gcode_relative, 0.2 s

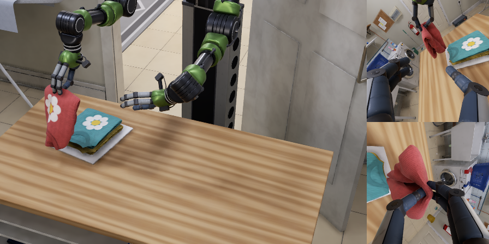R 716 -150 287, 67 3 -74, 74 3 67, 0, tips 0 -9 144, 12 6 147, -12 5 148. L 659 112 286, 34 -88 -33, -74 -3 -68, 73, tips 0 46 146, 12 -44 146, -12 -44 147. Base. Camera 1864 1028 1293, -70 -41 -58, -51 86 1

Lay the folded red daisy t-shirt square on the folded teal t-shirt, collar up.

T1 G91 G1 X-1.3 Y12.2 Z-0.4
T2 G91 G1 X0.0 Y0.0 Z0.0 A0.0 B0.0 C0.0 S73.2
M100 (base) 1.5 -12.1 0.0
